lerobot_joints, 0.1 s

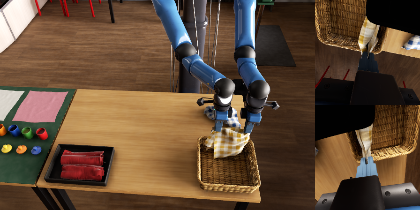R joints -22 52 53 -2 -100 -61, 676 19 211, 8 -1 -100, 99 -13 8, 4. L joints -6 46 63 0 -105 -90, 692 146 210, 7 -1 -100, -99 12 -7, 2. Torso joints 704. Base. Camera 1440 -237 1156, -70 0 -72, 3 100 -3
{"right_j1.pos": -22.2, "right_j2.pos": 51.6, "right_j3.pos": 52.6, "right_j4.pos": -2.1, "right_j5.pos": -100.1, "right_j6.pos": -60.9, "right_grip.pos": 4, "left_j1.pos": -6.4, "left_j2.pos": 46.1, "left_j3.pos": 63.1, "left_j4.pos": 0.2, "left_j5.pos": -105.0, "left_j6.pos": -90.4, "left_grip.pos": 2, "t1.pos": 704.1, "forward.pos": 0.0, "left.pos": 0.0, "turn_left.pos": 0.0}

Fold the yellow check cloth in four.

{"right_j1.pos": -22.2, "right_j2.pos": 51.5, "right_j3.pos": 51.9, "right_j4.pos": -2.1, "right_j5.pos": -99.2, "right_j6.pos": -60.9, "right_grip.pos": 0, "left_j1.pos": -6.4, "left_j2.pos": 46.0, "left_j3.pos": 62.3, "left_j4.pos": 0.2, "left_j5.pos": -104.1, "left_j6.pos": -90.5, "left_grip.pos": 6, "t1.pos": 728.6, "forward.pos": 0.0, "left.pos": -0.1, "turn_left.pos": 0.0}
